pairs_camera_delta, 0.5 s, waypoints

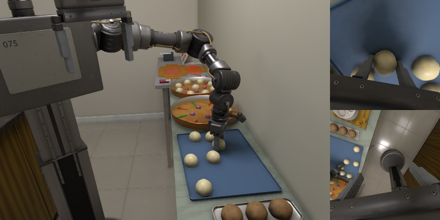R -124 -98 436, 6 90 43, -80 30 -51, 110. L 232 146 959, 6 90 43, -50 40 -77, 53. Base. Camera 578, -6 -90 -43

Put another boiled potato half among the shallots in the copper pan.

R: position x=+0 y=+0 z=+0 | L: position x=-4 y=-52 z=+0 rotation rx=+0.1 ry=+0.0 rz=+0.0 grip=-3 | base forward=+0 left=+0 turn_left=+0.0
